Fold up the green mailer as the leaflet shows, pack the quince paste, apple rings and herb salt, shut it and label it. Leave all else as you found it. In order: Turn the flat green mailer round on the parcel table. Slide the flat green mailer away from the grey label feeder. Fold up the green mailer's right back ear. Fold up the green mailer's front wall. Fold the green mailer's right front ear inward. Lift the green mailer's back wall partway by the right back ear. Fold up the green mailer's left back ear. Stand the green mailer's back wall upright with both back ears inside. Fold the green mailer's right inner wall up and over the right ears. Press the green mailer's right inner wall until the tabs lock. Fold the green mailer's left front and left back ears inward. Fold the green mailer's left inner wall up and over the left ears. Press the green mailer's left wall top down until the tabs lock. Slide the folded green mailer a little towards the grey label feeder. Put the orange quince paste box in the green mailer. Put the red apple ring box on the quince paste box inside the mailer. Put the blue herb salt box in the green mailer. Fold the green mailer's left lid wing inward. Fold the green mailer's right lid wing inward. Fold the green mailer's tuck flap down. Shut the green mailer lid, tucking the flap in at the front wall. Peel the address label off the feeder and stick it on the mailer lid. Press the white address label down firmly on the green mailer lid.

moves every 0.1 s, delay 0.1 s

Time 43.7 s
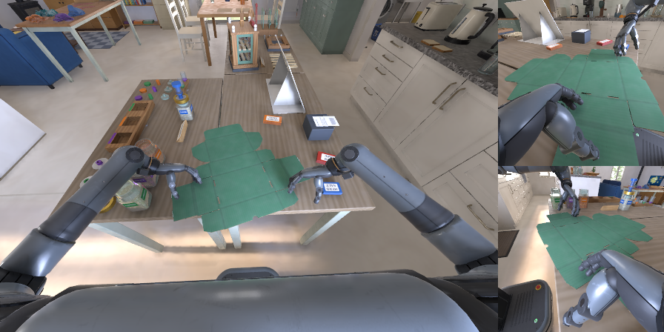C553 R553644318483586451415512551083t517497624i528596625m506597625r483596622e616592250 L440645330533585459437488424083t517503624i528404625m506403624r483404621e389597246 E498553

R495504475498487499500 L505502518499490500500
R500503477498486499500 L512502518499489500500r500497501
R504503479497485499500r500499500 L517502517499489500500
R505503484497488499500 L517502513499491500500
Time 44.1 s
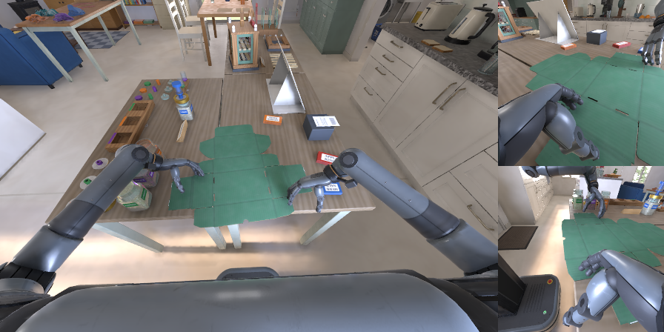C553 R553644308493586449406512533083t517497624i528596625m506597625r483598621e618590248 L445645337539585465450488415083t517503624i528404625m506403624r483404621e392599248 E498553

R505503490498492499500 L513501509499493500500
R505498492 L506497507r500496499
R504491494498498499500t500498500i500502500m500502500r500500501 L500490505t500502500i500498500m500498500r499494499
R503479497r500501500 L498479503499500500500r500497499
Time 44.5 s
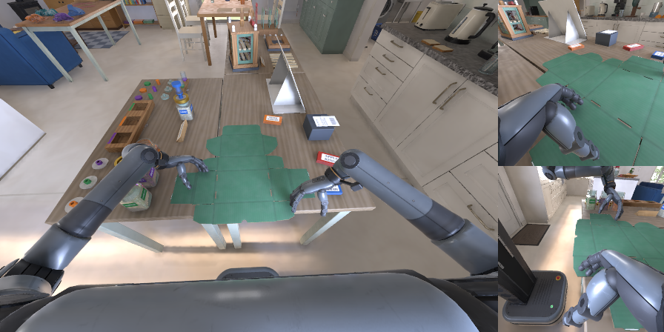C553 R555644305497585448404513526083t517497623i528596625m506597625r483596621e619589247 L448644340541585467455487412083t517503624i528404625m506403624r483401621e393600248 E498553

R502470498t500497500i500502500m500503500r500503500 L498471501t500503500i500497500m500497500r500499500
R501467498t500497500i500502500m500503500r500503500 L498466501t500503500i500498500m500497500
R501468498i500502500r500503500 L499467501i500498500
R501480499e505489501 L499480501
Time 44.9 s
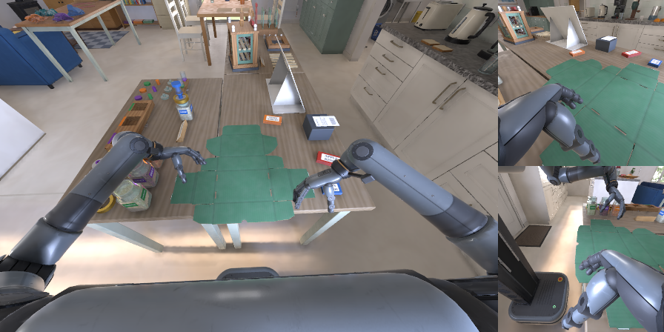C553 R556629304498585448404514525091t517493623i528600625m506600625r483600621e622583247 L447630341541585466455487412091t517507624i528400625m506399624r483399621e390595251 E498553

L500494500
L500500500
hold
R500500500 B499500500
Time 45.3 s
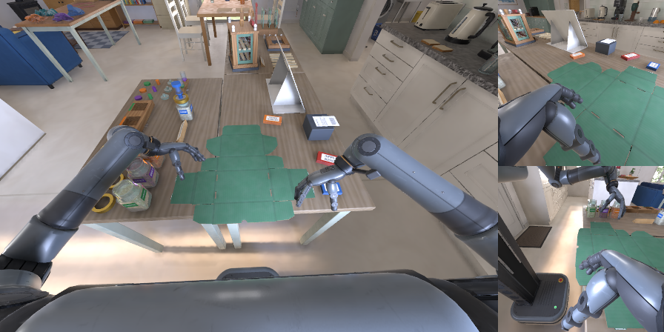C553 R556628303498585447404514525091t517493623i528601625m506601625r483601621e622582247 L447628341541584466455486412092t517507624i529399625m506399624r483399621e389595251 E498553

B492500498
B478500495
B463500491
B452501489
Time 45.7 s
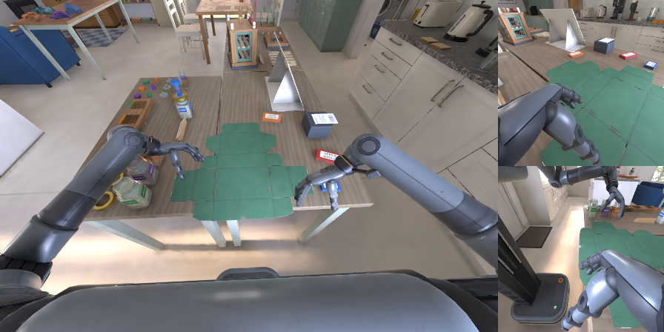C554 R556628303498584446404514525091t517493623i528601625m506601625r483601621e623582245 L447629340541584465455486412092t517507624i529399625m506399624r483399621e389595249 E498553

R500498495 B445501487
B443501488
B447500490
B457500491
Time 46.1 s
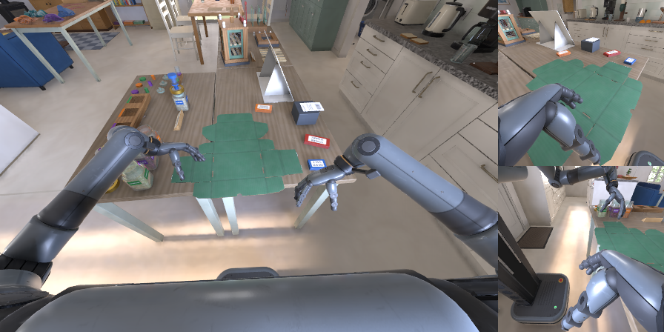C553 R555628304498585447404514525091t517493623i528600625m506601625r483601621e622582248 L447628341541585466455487412092t517507624i529399625m506399624r483399621e389595252 E498554

B469500493
B485500495
hold
hold
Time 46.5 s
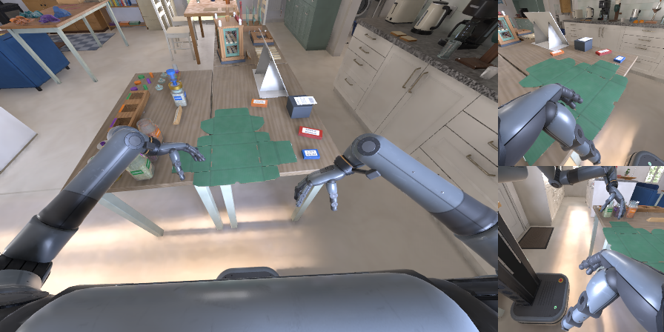C553 R555628304498585447404514525091t517493623i528600625m506601625r483601621e622582248 L447628341541585466455487412092t517507624i529399625m506399624r483399621e389595252 E498554

hold
hold
hold
hold
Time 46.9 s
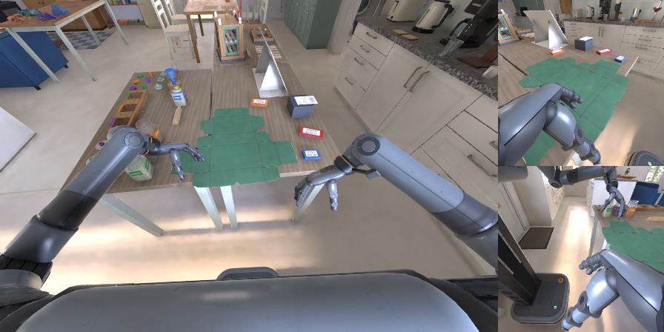C553 R556628304498585447404514525091t517493623i528600625m506601625r483601621e622582248 L447628341541584466455486412092t517507624i529399625m506399624r483399621e389595251 E498553

hold
hold
R500503500e500503500 L500503500e500503500
R500509499e500509500 L500508499e500509500
